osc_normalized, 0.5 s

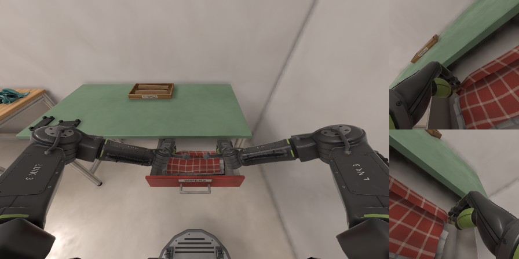R 533 -136 812, 25 0 -97, 97 -1 25, 0, tips 15 36 125, 22 50 125, 4 49 126, -13 47 121, -28 49 110. L 532 120 811, 25 0 -97, -97 0 -25, 0, tips 16 -41 125, 23 -53 126, 4 -48 125, -13 -47 122, -28 -49 109. Base. Head 0 45. Camera 105 0 1418, 70 0 -71, 0 -100 0

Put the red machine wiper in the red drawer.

[-0.186, 0.000, -0.116, 0.003, 0.236, -0.003, 1.00, 0.000, 0.000, 0.000, 0.000, 0.000, 0.000, 0.000, 0.000, 0.000, 0.000, 0.000, 0.000, 0.000, 0.000, 0.000, -0.190, -0.003, -0.113, -0.003, 0.236, 0.001, 1.00, 0.000, 0.000, 0.000, 0.000, 0.000, 0.000, 0.000, 0.000, 0.000, 0.000, 0.000, 0.000, 0.000, 0.000, 0.000, 0.000, 0.000, 0.000, 0.000, 0.000]
